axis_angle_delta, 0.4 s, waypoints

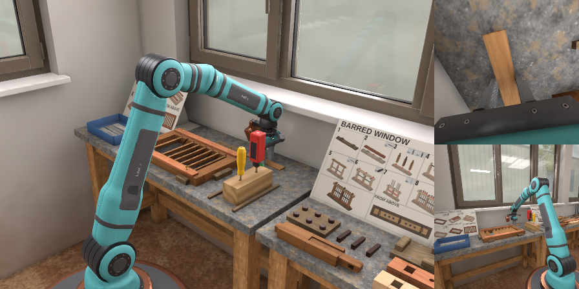R 637 -461 12, 0 0 -100, -80 59 0, 35. Camera -942 -546 797, 90 17 -41, 18 -98 -1

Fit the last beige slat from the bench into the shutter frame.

position: 0.0 0.5 1.9; rotation: -0.58 -0.05 -0.81 1.5; gripper: 0.0
